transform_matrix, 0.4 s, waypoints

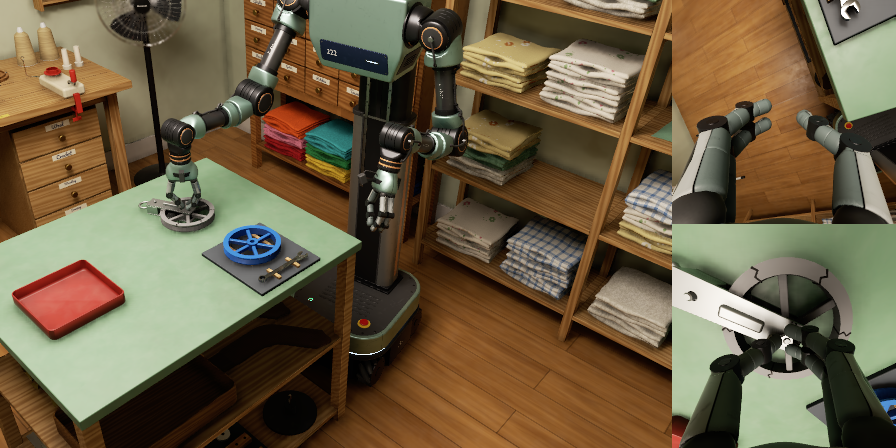R 564 -297 52, 0 0 -100, -69 73 0, 2, tips 0 -11 145, 12 9 146, -12 8 146. L 441 272 137, 37 0 -93, -56 -80 -23, 27, tips 0 23 145, 12 -22 147, -12 -22 147. Base. Camera 1717 908 1087, -71 -42 -56, -53 85 4
right matrix: -0.728 -0.685 -0.001 0.564 -0.685 0.728 -0.003 -0.297 0.002 -0.001 -1.000 0.052; gripper: 0.002; thumb: 0.000 -0.011 0.145; index: 0.012 0.009 0.146; middle: -0.012 0.008 0.146
left matrix: 0.742 -0.557 0.374 0.441 -0.601 -0.800 0.001 0.272 0.299 -0.225 -0.927 0.137; gripper: 0.027; thumb: 0.000 0.023 0.145; index: 0.012 -0.022 0.147; middle: -0.012 -0.022 0.147
base: 0.000 0.000 0.000

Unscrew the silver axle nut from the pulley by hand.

right matrix: -0.238 -0.971 -0.001 0.566 -0.971 0.238 -0.002 -0.295 0.002 0.000 -1.000 0.052; gripper: 0.000; thumb: 0.000 -0.006 0.143; index: 0.012 0.004 0.145; middle: -0.012 0.004 0.144
left matrix: 0.742 -0.557 0.374 0.442 -0.601 -0.800 0.001 0.272 0.298 -0.225 -0.928 0.137; gripper: 0.028; index: 0.012 -0.022 0.146; middle: -0.012 -0.022 0.146
